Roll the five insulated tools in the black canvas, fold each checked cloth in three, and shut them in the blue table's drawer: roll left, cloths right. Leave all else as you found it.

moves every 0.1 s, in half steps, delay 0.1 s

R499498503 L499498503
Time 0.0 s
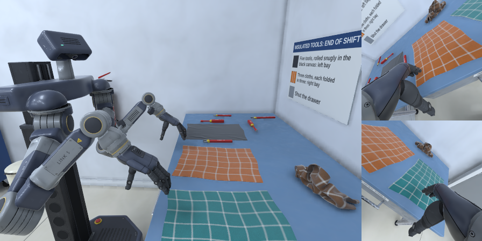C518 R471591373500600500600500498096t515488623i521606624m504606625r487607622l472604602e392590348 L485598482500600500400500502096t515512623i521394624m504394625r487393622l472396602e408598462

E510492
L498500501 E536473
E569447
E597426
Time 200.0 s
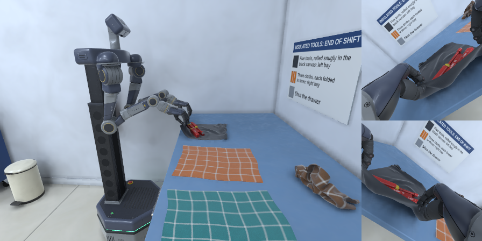C518 R501596533533594503594467497000t515546622i522556625m504556624r487552621l472554610e389591524 L508598584532594489407533517000t515454621i522445626m505446624r487450621l473448609e398590614

R516494498502500506500 L516496500500500506500
R514494498502500506500 L516496498500500506500
R514494498500500506500 L514496498500500506500
R516496498500500506500 L514498500500500506500
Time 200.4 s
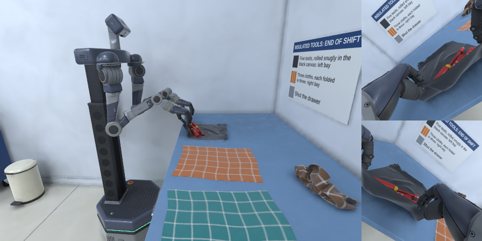C518 R505595533528596504596472497000t515546622i522556625m504556624r487552621l472554610e398592517 L511598584527596490406528517000t515454621i522445626m505446624r487450621l473448609e409592622

R516496498500500506500 L516498500502500506500
R514496500500500506500 L516496498502500506500
R514496498500500506500 L516498498500500506500
R516496498502500506500 L516498500500500504500
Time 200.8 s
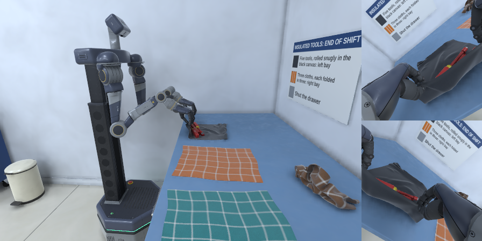C518 R508595532524597504597477497000t515546622i522556625m504556624r487552621l472554610e406592510 L515598584522597491404523517000t515454621i522445626m505446624r487450621l473448609e419592629

R516496498500500506500e538492470 L514498500500500504500
R514496498500500504500e536490470 L514496498500500506500
R512496498500500504500e530492478 L514496498
R512496498500500504500 L512498500500500504500
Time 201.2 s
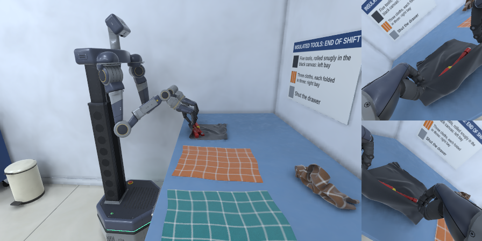C518 R512594532520598505598481497000t515546622i522556625m504556624r487552621l472554610e414590503 L519598583518598491403519517000t515454621i522445626m505446624r487450621l473448609e428590633

R508496500 L508498500
R504498500502500502500 L504498500500500502500
R500498498
hold
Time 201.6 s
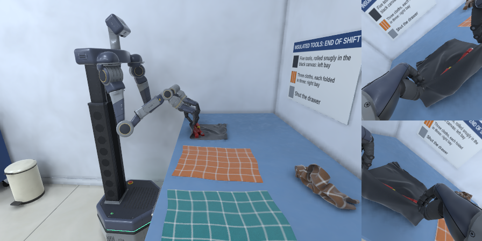C518 R514594532517598505598483497000t515546622i522556625m504556624r487552621l472554610e418589501 L520597583516598491403517517000t515454621i522445626m505446624r487450621l473448609e432589635

hold
hold
hold
hold
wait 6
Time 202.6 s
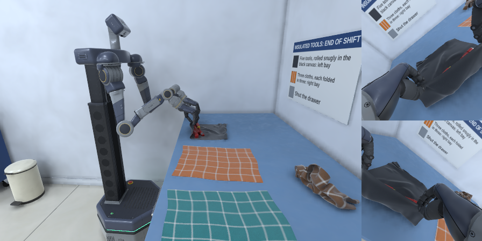C518 R514594532517598505598483497000t515546622i522556625m504556624r487552621l472554610e418589501 L520597583516598491403517517000t515454621i522445626m505446624r487450621l473448609e432589635

R502498500 L500498500
R504498500500500502500 L504500500502500502500
R508500500 L508500500502500504500
R512500498500500504500 L512500500500500504500
R516500498500500506500 L516500498500500504500
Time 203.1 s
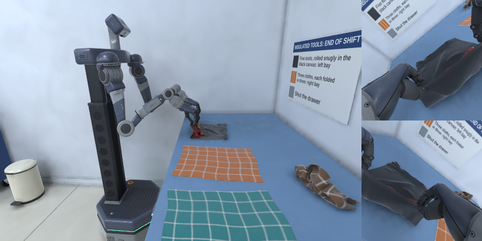C518 R515594532516598506599484496000t515546622i522556625m504556624r487552621l472554610e420588500 L521598583515599492403516517000t515454621i522445626m505446624r487450621l473448609e435588636

R520500498500500506500 L518500498500500506500
R520502498500500506500 L516498498500500506500
R518502498500500506500 L516498500500500506500
R518502498500500506500 L518500498500500506500
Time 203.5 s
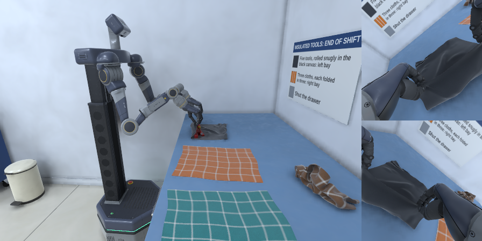C518 R519595531511599506599489497000t515546622i522556625m504556624r487552621l472554610e427586497 L525598582510599492402512517000t515454621i522445626m505446624r487450621l473448609e441586637

R520502500502500506500 L518500498502500506500
R520502498502500506500 L516500500502500506500
R518502498500500506500 L516502498500500506500e530482508
R518504500500500506500 L516502498500500506500
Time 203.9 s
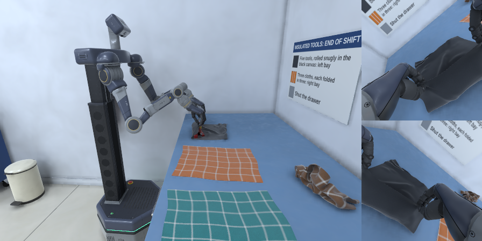C518 R524596531506600507600494496000t515546622i522556625m504556624r487552621l472554610e433583496 L529598582505600493402507518000t515454621i522445626m505446624r487450621l473448609e448583637

R518504498500500506500 L518500500500500506500
R518504498500500506500 L516500498500500506500
R516504498500500506500 L516502498500500506500
R516506498502500508500 L516504498502500508500
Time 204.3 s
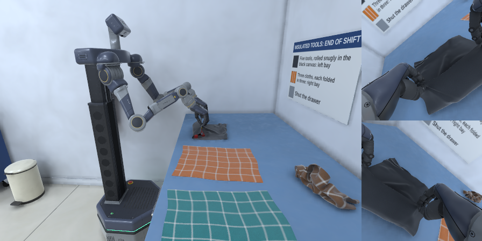C518 R528597531501600507600499497000t515546622i522556625m504556624r487552621l472554610e438580495 L533599581500600493402502518000t515454621i522445626m505446624r487450621l473448609e453579638

R516506498502500508500 L516502498502500508500
R518506498500500508500m500497499 L516504498500500508500
R518506498500500508500 L516504498500500508500
R516510500502500508500 L516506498500500508500
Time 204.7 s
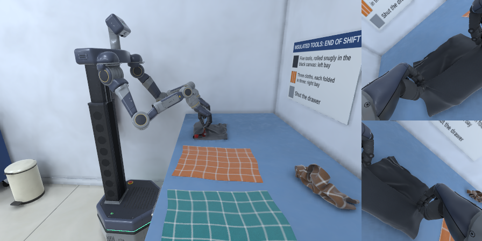C518 R532598530495600507600505497000t515546622i522556625m504556624r487552621l472554610e443577495 L537600581494600494402495518000t515454621i522445626m505446624r487450621l473448609e459576637

R514510498500502508500 L514508498500500508500
R516510498500500508500 L514506498502500508500
R516512500502500508500 L514508498502500508500
R516512498502500508500 L516508498500500508500
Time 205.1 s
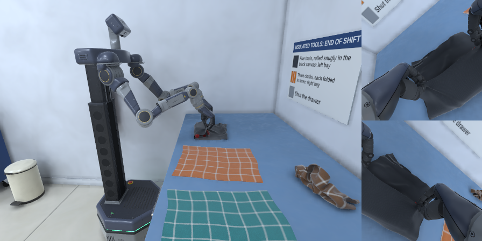C518 R535601530488599508599512497000t515546622i522556625m504556624r487552621l472554610e448573495 L540602580487599495402488518000t515454621i522445626m505446624r487450621l473448609e463573636

R514512498500500508500 L514510498500500508500
R512510498500500506500 L512508500500500506500
R510508500500500506500 L510506500500500506500
R506504500 L506504500
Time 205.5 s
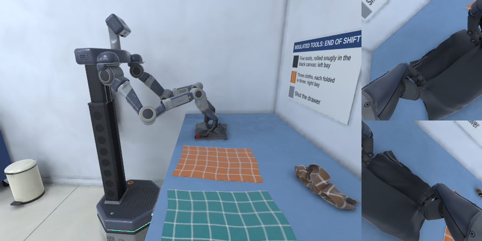C518 R539604530482598509598519497000t515546622i522556625m504556624r487552621l472554610e452570496 L544604580481598495403482518000t515454621i522445626m505446624r487450621l473448609e467569634

R504504500500500502500 L502502500502500502500
L500500500
L498500500500500500500
L498500500
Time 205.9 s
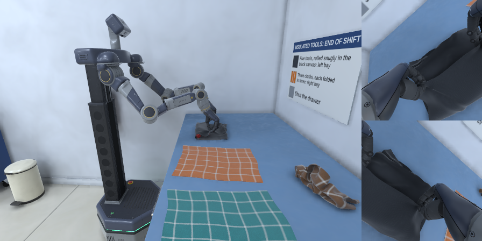C518 R540605530479597509598521497000t515546622i522556625m504556624r487552621l472554610e454569497 L545605580479598496404480517000t515454621i522445626m505446624r487450621l473448609e469568633

hold
hold
R498500500 L498500500500500502500
R498502500500500502500
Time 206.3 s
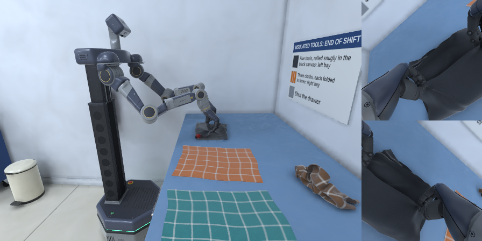C518 R540605530480597509598521497000t515546622i522556625m504556624r487552621l472554610e454569497 L545605580479598495404480517000t515454621i522445626m505446624r487450621l473448609e469568633

R500504500500500504500 L500504500500500504500
R500506500502500506500 L500506500500500506500
R500508500502500508500 L500508500502500506500
R500510500500500508500 L500510500502500508500
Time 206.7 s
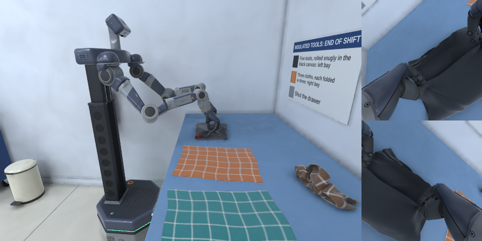C518 R540606530477597510597524497000t515546622i522556625m504556624r487552621l472554610e455568498 L545606580475597495404476517000t515454621i522445626m505446624r487450621l473448609e470567632

R500512500500500508500 L502512500500500508500
R502512498500500508500 L502510500500500508500
R502510500500500508500 L500510500500500508500
R500508500502500506500 L500508500500500506500
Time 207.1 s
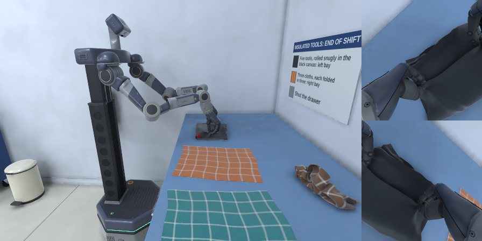C518 R541609529470595510595530497000t515546622i522556625m504556624r487552621l472554610e458566499 L545609580469595496406470517000t515454621i522445626m505446624r487450621l473448609e472565630

R500504500502500504500 L500506500502500504500
R500504500 L500504500502500504500
R498502500500500502500
hold
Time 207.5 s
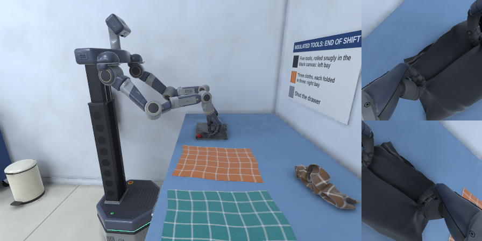C518 R541610530467594511594534497000t515546622i522556625m504556624r487552621l472554610e459564500 L546610580465594497407466517000t515454621i522445626m505446624r487450621l473448609e474563628

hold
R498504500 L498504500
R496510500 L498508500
R496512500 L498512500
